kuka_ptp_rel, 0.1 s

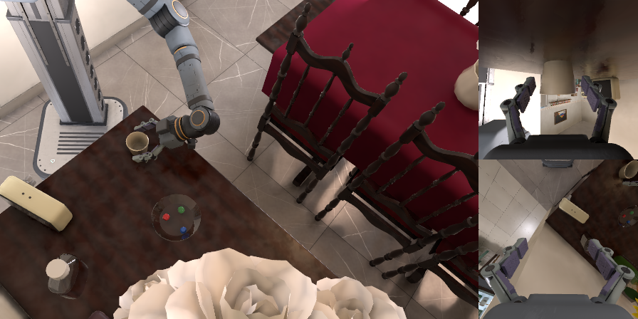R joints 107 -22 11 7 -116 24, 606 21 408, 0 0 -100, 0 100 0, 106. L joints 6 49 72 101 -97 -103, 428 354 35, 0 -81 -59, 100 0 0, 84. Torso joints 823. Camera 965 471 1051, -43 15 -89, 6 99 14

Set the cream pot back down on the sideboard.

L: PTP_REL {A1 0.02, A2 1.15, A3 0.15, A4 1.13, A5 -0.32, A6 0.23}
L: GRIP(106.0)
